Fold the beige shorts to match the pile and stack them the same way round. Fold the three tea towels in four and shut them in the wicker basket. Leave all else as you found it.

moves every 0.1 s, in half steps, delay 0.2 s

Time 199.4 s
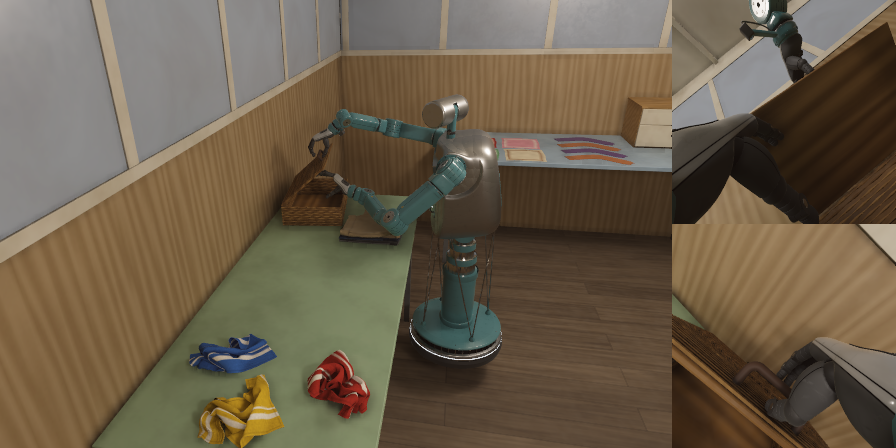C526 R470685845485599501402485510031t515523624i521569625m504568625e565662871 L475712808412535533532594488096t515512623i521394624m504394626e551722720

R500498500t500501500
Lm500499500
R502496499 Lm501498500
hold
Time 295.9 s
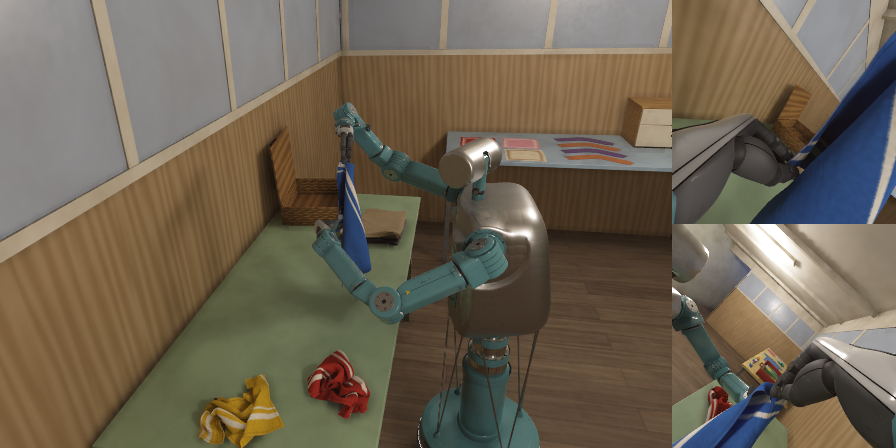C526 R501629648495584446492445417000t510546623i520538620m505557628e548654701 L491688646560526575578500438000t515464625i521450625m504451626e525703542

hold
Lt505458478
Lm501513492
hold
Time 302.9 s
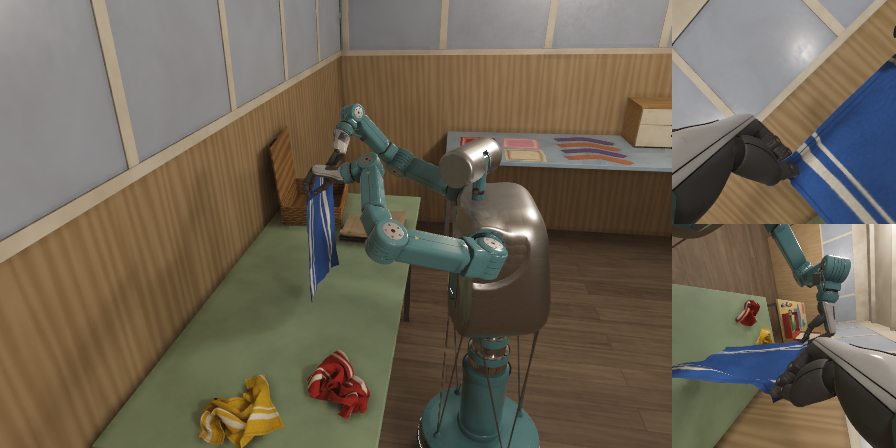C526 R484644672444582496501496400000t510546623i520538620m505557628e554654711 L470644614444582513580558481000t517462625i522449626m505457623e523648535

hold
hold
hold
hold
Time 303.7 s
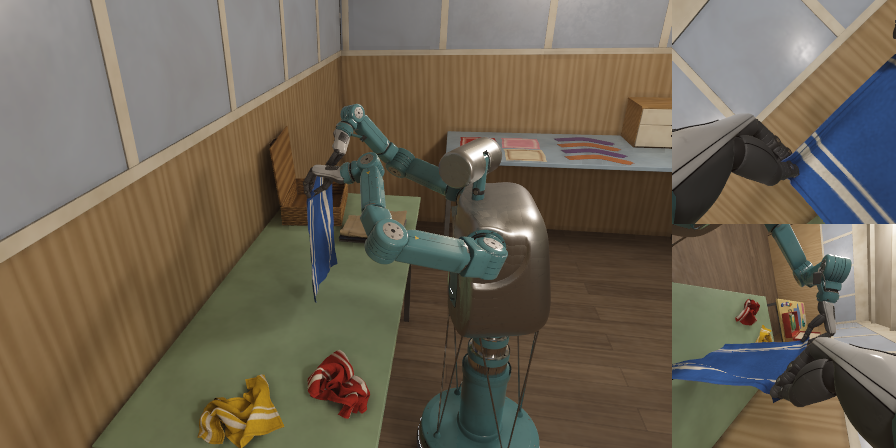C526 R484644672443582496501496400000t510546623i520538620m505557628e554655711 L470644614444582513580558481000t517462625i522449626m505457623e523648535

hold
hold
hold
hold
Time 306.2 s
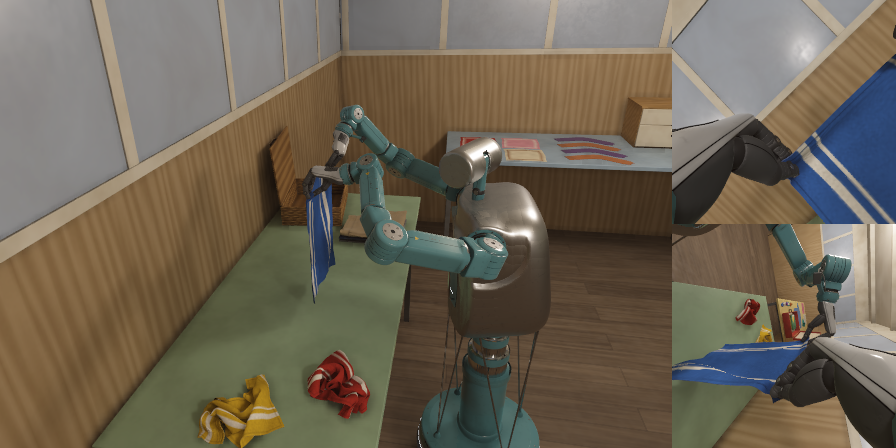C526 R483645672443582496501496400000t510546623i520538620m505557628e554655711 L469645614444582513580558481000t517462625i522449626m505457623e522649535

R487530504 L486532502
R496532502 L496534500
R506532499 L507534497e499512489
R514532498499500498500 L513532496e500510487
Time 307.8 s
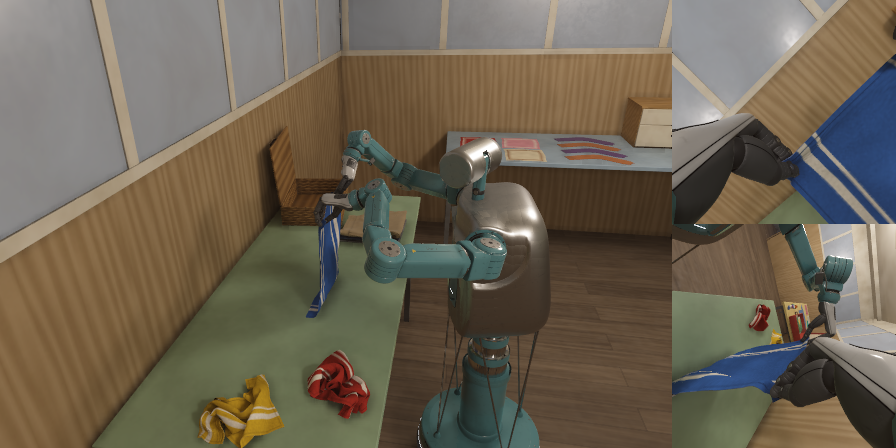C526 R493669670449586495500494400000t510546623i520538620m505557628e561673722 L479669612452587512584550479000t517462625i522449626m505457623e521659529

R524524495499500494500 L523524493497500490500
R526522494497500493500 L523522493497500488500e501498497
R526524494498500492500 L526522494497500488500e501496497
R524524495498500492500 L523522493497500488500
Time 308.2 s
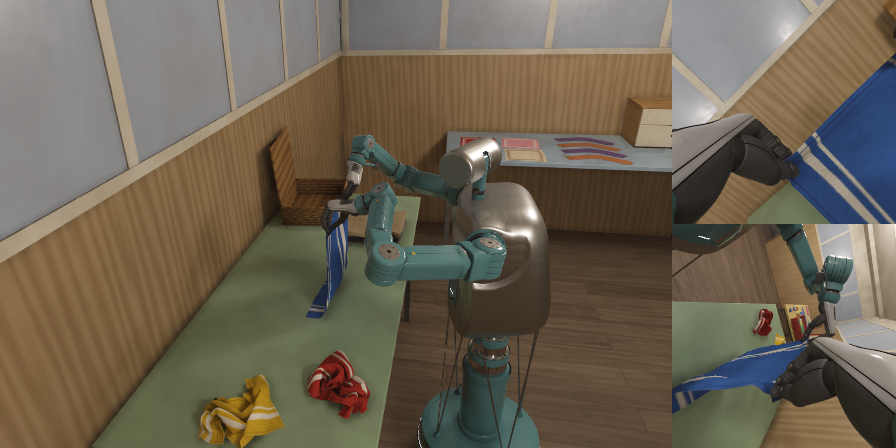C526 R498674669452588494500493400000t510546623i520538620m505557628e564677724 L484674610456589511587545479000t517462625i522449626m505457623e521661529

R523524493498500492500 L523524493497500488500
R524524495498500492500 L523524493497500488500
R526524494499500494500e519508513 L523524493497500490500
R526522494497500495500 L524524495497500490500
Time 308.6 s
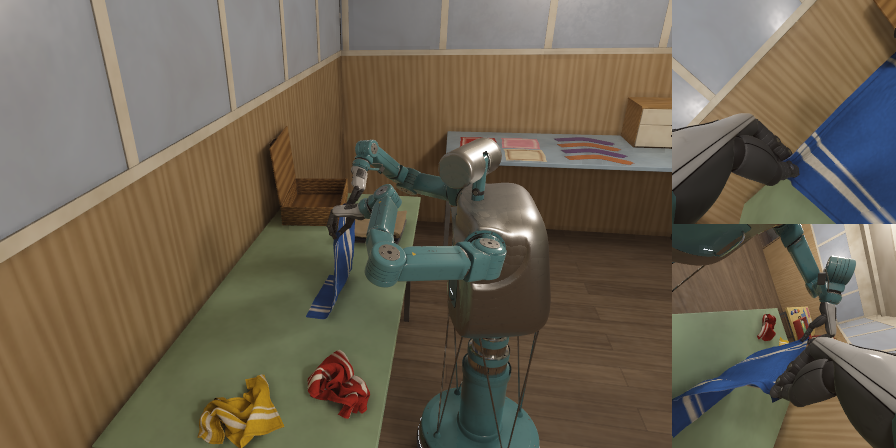C526 R504679667457590493499492400000t510546623i520538620m505557628e567680726 L490679609464593509590537478000t517462625i522449626m505457623e521661528

R524524495497500493500 L526524494497500488500
R524524495498500492500 L526524494497500488500
R524524495498500492500 L523524493497500490500
R525524492498498492500 L523524493497500490500
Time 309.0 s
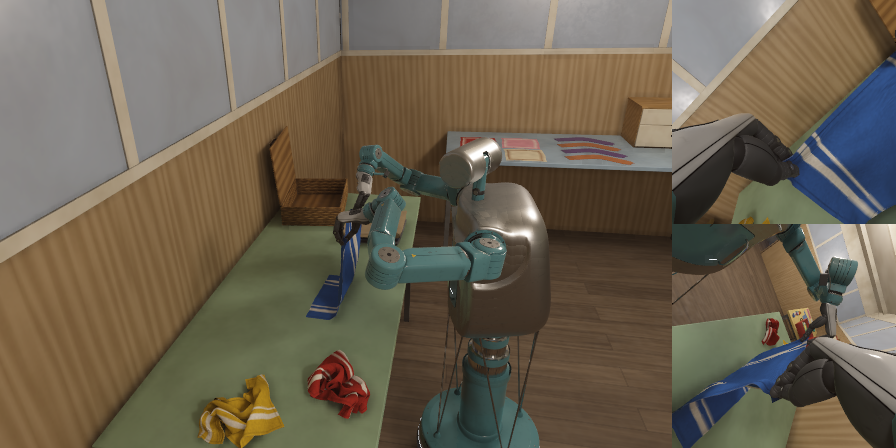C526 R509684666461592491499490400000t510546623i520538620m505557628e571682729 L495685608471595507593530477000t517462625i522449626m505457623e521663528

R525524492498500492500 L523524493497500488500
R524524495499500494500 L523524493497500488500
R524524495498500492500 L524522495497500488500
R524524495498500492500 L524522495497500488500
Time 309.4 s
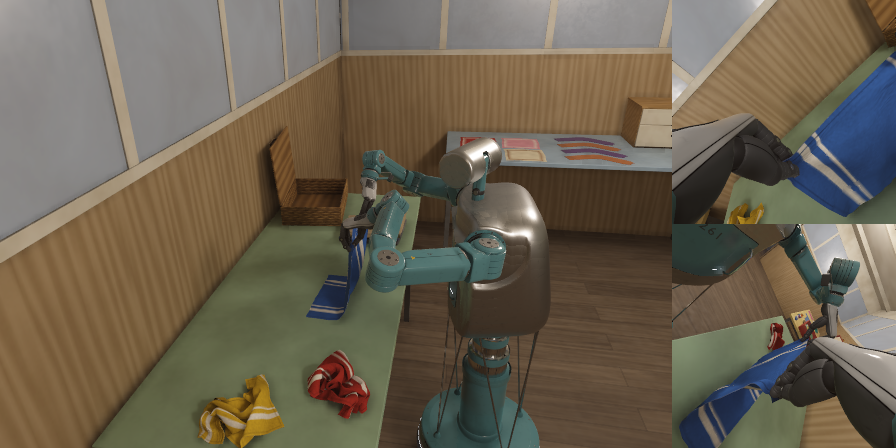C526 R515690665467594490498489401000t510546623i520538620m505557628e574685731 L501690606479598505595522477000t517462625i522449626m505457623e521665528

R524524495498500492500 L523524493498500486500e501502497
R524522495498500492500 L523524493498500486500e503494496
R523522493497500490500 L523524493496500487500e503486492
R526524494497500490500 L524524495496500487500e502488495
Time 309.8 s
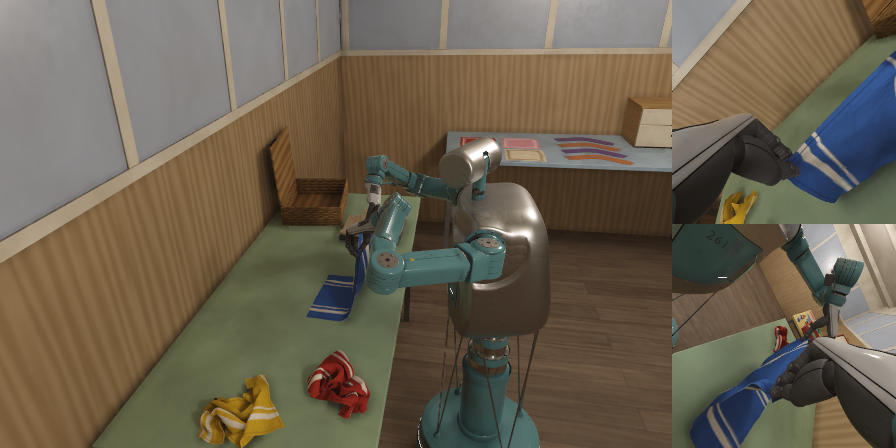C526 R520695663472595489498488401000t510546623i520538620m505557628e577687732 L506695605487599503596513476000t517462625i522449626m505457623e521666527

R524526495497500490500 L523524493498500486500e501504497
R524524495497500490500 L523524493498500486500e500512500
R523524493497500490500 L523524493496500487500
R526524494498500492500 L524524495496500487500
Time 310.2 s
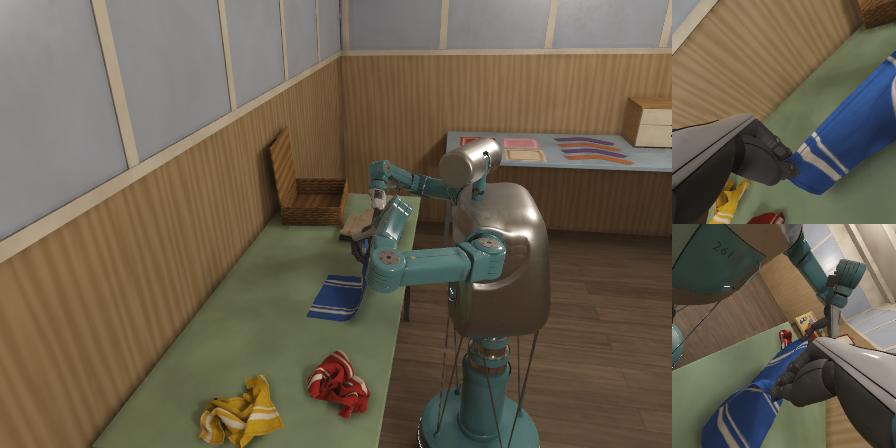C526 R526700662479597488497487401000t510546623i520538620m505557628e581689733 L512700604497600501597503476000t517462625i522449626m505457623e521665526

R524524495498500492500 L522524496497500484500
R524522495497500490500 L522524494497500484500
R522524496497500490500 L522524494496500487500
R520520495498500492500 L520520495497500490500
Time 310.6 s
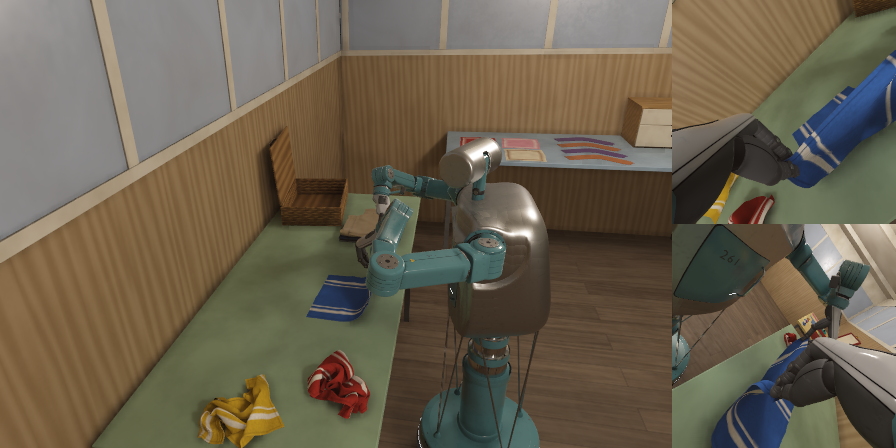C526 R531705661485598486496485401000t510546623i520538620m505557628e584691735 L517705602508600498597492476000t517462625i522449626m505457623e521668527

R513514496 L513514496498500492500
R506506499499500498500 L507506497
L502502499
hold
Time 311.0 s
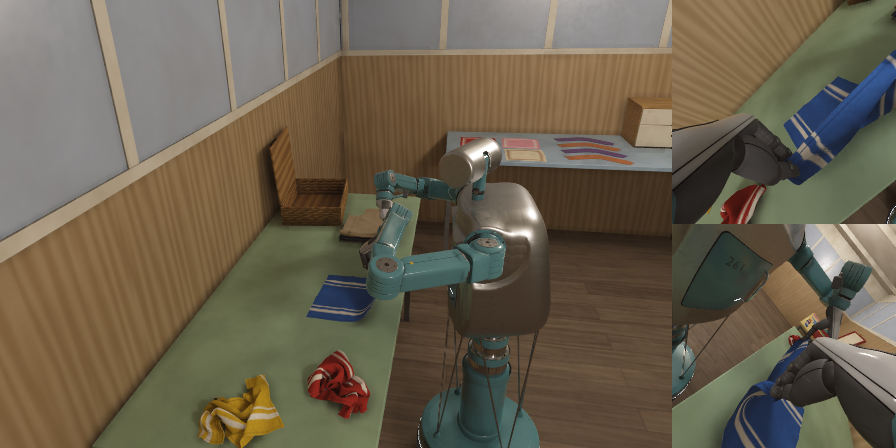C526 R536709660490598485495484401000t510546623i520538620m505557628e587692735 L522710601516599497596484477000t517462625i522449626m505457623e521670527

R500500500
hold
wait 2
R495504503 L494504501499500498500
R488508503 L487510504498500496500
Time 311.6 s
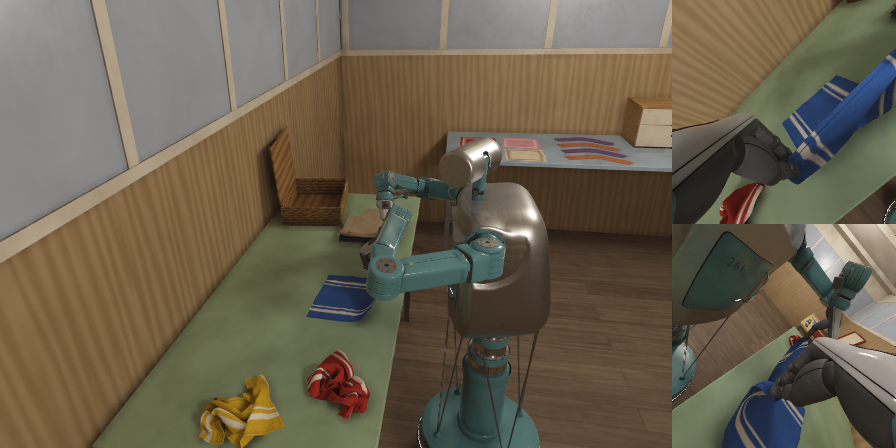C526 R536710660491598485495484401000t510546623i520538620m505557628e587692735 L522710601517599496596483477000t517462625i522449626m505457623e521670527

R480514505 L478516506497500495500
R473518509 L472518507499500494500
R470520508 L469520508498500492500
R472520507 L469520508498500492500
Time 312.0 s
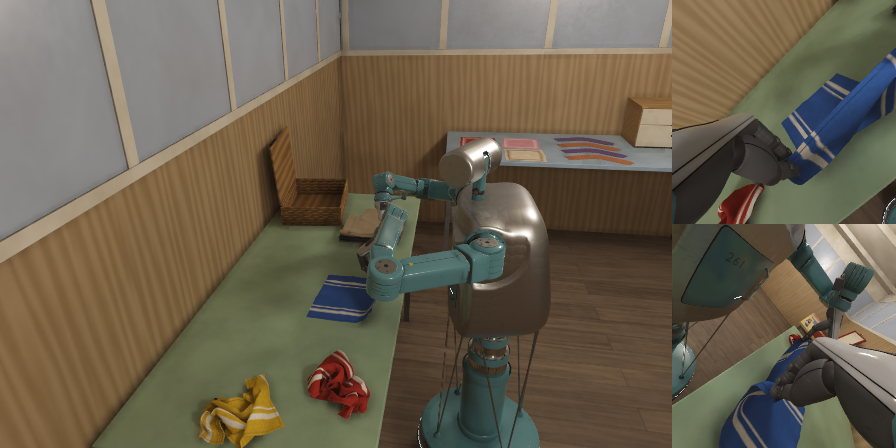C526 R534711660491598485495484401000t510546623i520538620m505557628e586693735 L519712602519598495595480477000t517462625i522449626m505457623e521672527

R473520509 L469520508497500493500
R473520509 L470520508497498495500
R471520509 L470520508499498494500
R470520508 L470520508498500492500
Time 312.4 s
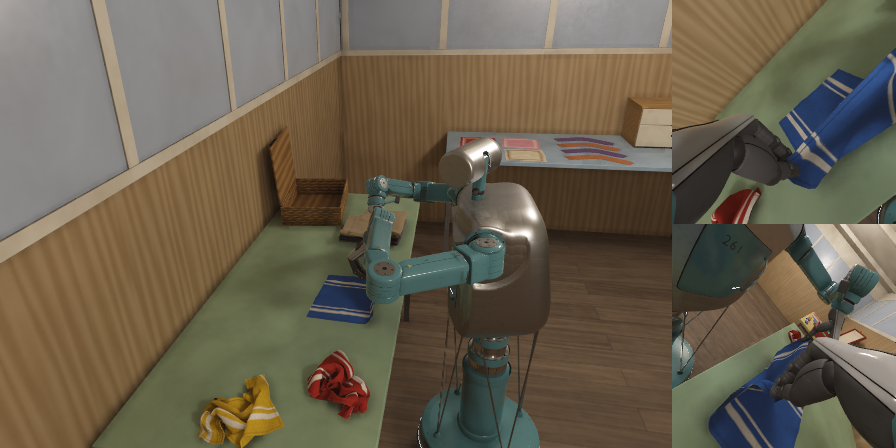C526 R528716662491598484495484401000t510546623i520538620m505557628e584696733 L513716604525597494594474477000t517462625i522449626m505457623e521674528

R472522507 L470522508
R473522509 L470522508500500496500
R473522509500498500500 L470522508500500496500
R472522507501500497500e484502490 L470522508498500496500
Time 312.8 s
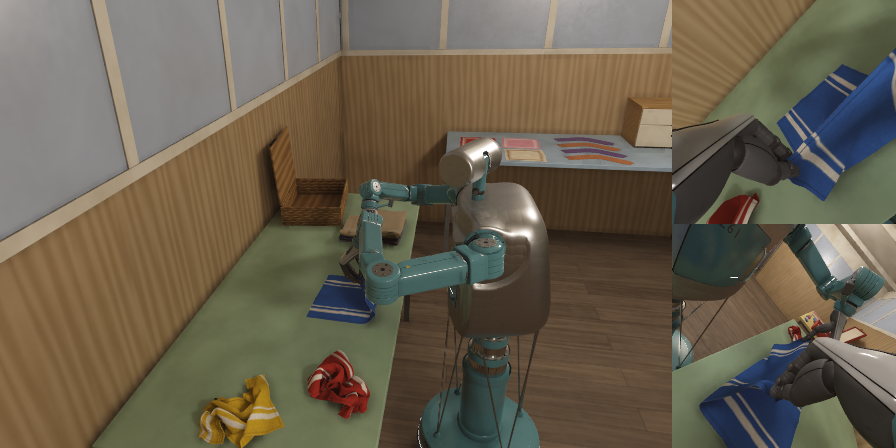C526 R521720663491598484495484401000t510546623i520538620m505557628e581698731 L507720605530595493593469478000t517462625i522449626m505457623e520677531

R472522507 L472524507499500498500
R472522507 L472522507499500498500
R474522506500500500500 L472522507499500498500
R475522508499500498500 L472524507498500496500e497502512
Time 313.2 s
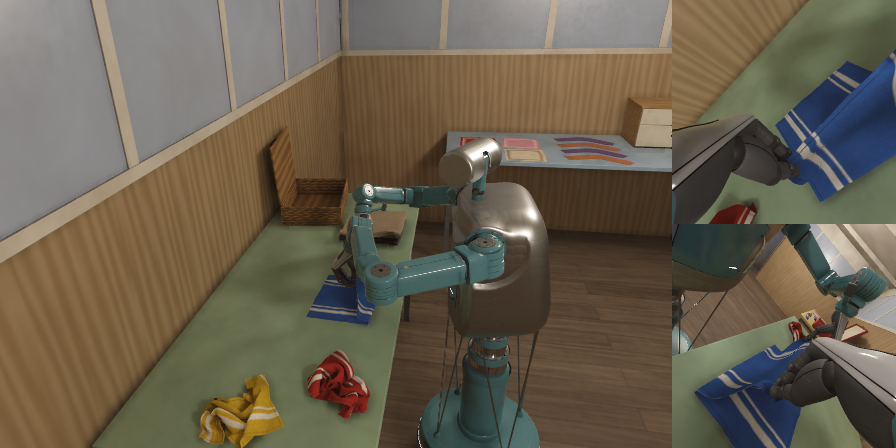C526 R516725665492599485495484401000t510546623i520538620m505557628e578699728 L500725607532594492592467478000t517462625i522449626m505457623e520679533

R475524508 L472524507
R472524507 L472522507501500497500
R472522507 L472522507501500497500
R472522507501500497500 L472524507
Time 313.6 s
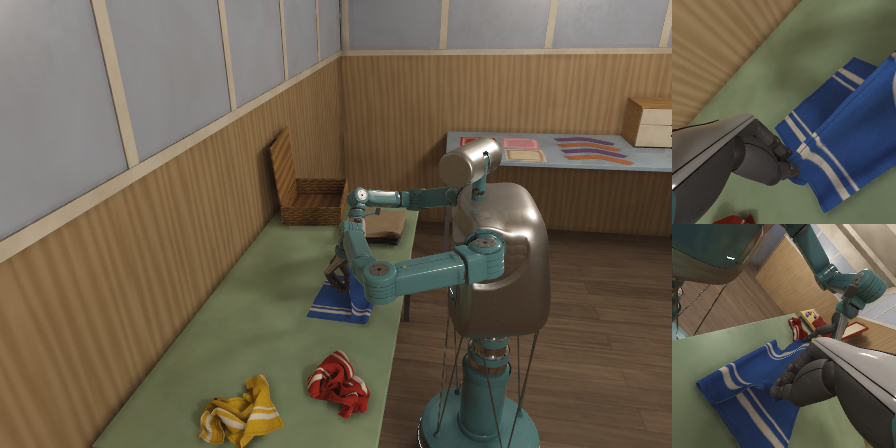C526 R510730666493598484495484401000t510546623i520538620m505557628e574701725 L495730608535593491591464479000t517462625i522449626m505457623e519680536

R472522507 L472524507499500498500
R474522506504500500500 L472524507
R474522506 L474522506
R472522507504500500500 L474522506
